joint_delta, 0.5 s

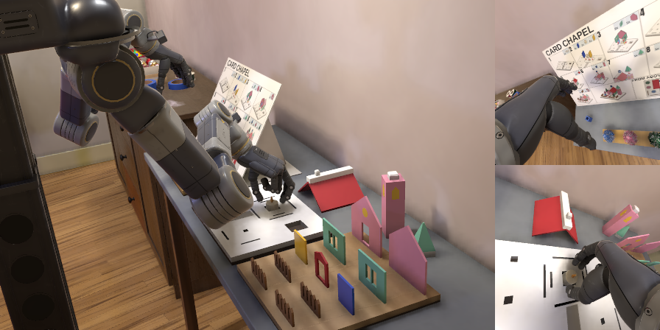R joints -5 34 -67 83 -6 -101 97, 433 36 35, 2 3 -100, 87 -50 0, 39, tips 15 20 124, 24 74 125, 6 74 125, -10 40 63, -21 39 59. L joints 99 39 -49 120 42 -101 3, 331 470 223, 0 0 -100, -91 -43 0, 96, tips 15 12 123, 21 -106 124, 4 -106 125, -13 -107 122, -28 -104 102. Torso joints 617. Base. Camera -2 -1113 635, 29 88 -39, 93 -35 -9

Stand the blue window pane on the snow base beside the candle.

R676488448693504436354489t500505500i499494500m500495500r500500503l501500501 L500501501501501499501500 B500500500
